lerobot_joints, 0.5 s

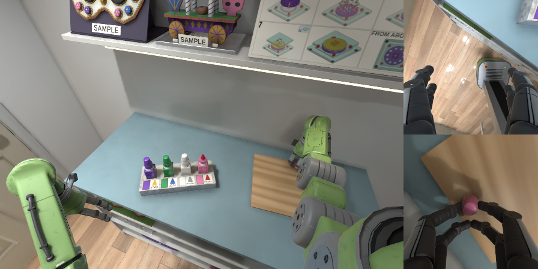R joints 38 48 14 26 146 106 -20, 548 -566 34, 0 0 -100, -62 78 0, 21, tips 18 -19 146, 18 18 146, -18 6 142, -18 -7 142. L joints 23 -37 90 65 75 -165 142, 396 333 150, 0 0 -100, 0 -100 0, 126, tips 18 74 147, 18 -74 147, -18 -74 147, -18 74 147. Torso joints 780. Base. Head -10 45. Camera 114 -16 759, 70 -12 -71, -17 -99 0
{"right_j1.pos": 38.3, "right_j2.pos": 47.7, "right_j3.pos": 13.9, "right_j4.pos": 26.3, "right_j5.pos": 146.3, "right_j6.pos": 106.2, "right_j7.pos": -20.5, "right_grip.pos": 17, "right_thumb_x.pos": 18.0, "right_thumb_y.pos": -19.2, "right_thumb_z.pos": 145.6, "right_index_x.pos": 18.4, "right_index_y.pos": 18.2, "right_index_z.pos": 145.5, "right_middle_x.pos": -18.4, "right_middle_y.pos": 6.5, "right_middle_z.pos": 141.8, "right_ring_x.pos": -18.4, "right_ring_y.pos": -6.9, "right_ring_z.pos": 141.6, "left_j1.pos": 23.5, "left_j2.pos": -36.6, "left_j3.pos": 89.7, "left_j4.pos": 65.3, "left_j5.pos": 75.3, "left_j6.pos": -165.1, "left_j7.pos": 141.8, "left_grip.pos": 100, "left_thumb_x.pos": 18.4, "left_thumb_y.pos": 74.0, "left_thumb_z.pos": 146.6, "left_index_x.pos": 18.4, "left_index_y.pos": -74.1, "left_index_z.pos": 146.5, "left_middle_x.pos": -18.4, "left_middle_y.pos": -74.1, "left_middle_z.pos": 146.5, "left_ring_x.pos": -18.4, "left_ring_y.pos": 74.1, "left_ring_z.pos": 146.5, "t1.pos": 779.9, "forward.pos": 0.0, "left.pos": 0.0, "turn_left.pos": 0.0, "pan.pos": -9.9, "tilt.pos": 44.9}

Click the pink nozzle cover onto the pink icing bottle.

{"right_j1.pos": 34.6, "right_j2.pos": 38.1, "right_j3.pos": 29.7, "right_j4.pos": 30.6, "right_j5.pos": 138.0, "right_j6.pos": 122.0, "right_j7.pos": -28.6, "right_grip.pos": 5, "right_thumb_x.pos": 18.0, "right_thumb_y.pos": -8.7, "right_thumb_z.pos": 142.5, "right_index_x.pos": 18.4, "right_index_y.pos": 3.1, "right_index_z.pos": 140.5, "right_middle_x.pos": -18.4, "right_middle_y.pos": 3.7, "right_middle_z.pos": 140.8, "right_ring_x.pos": -18.4, "right_ring_y.pos": -4.1, "right_ring_z.pos": 140.6, "left_j1.pos": 23.5, "left_j2.pos": -36.5, "left_j3.pos": 89.7, "left_j4.pos": 65.2, "left_j5.pos": 75.3, "left_j6.pos": -165.1, "left_j7.pos": 141.7, "left_grip.pos": 100, "left_thumb_x.pos": 18.4, "left_thumb_y.pos": 74.0, "left_thumb_z.pos": 146.6, "left_index_x.pos": 18.4, "left_index_y.pos": -74.1, "left_index_z.pos": 146.5, "left_middle_x.pos": -18.4, "left_middle_y.pos": -74.1, "left_middle_z.pos": 146.5, "left_ring_x.pos": -18.4, "left_ring_y.pos": 74.1, "left_ring_z.pos": 146.5, "t1.pos": 779.9, "forward.pos": 0.0, "left.pos": 0.0, "turn_left.pos": 0.0, "pan.pos": -9.9, "tilt.pos": 44.9}
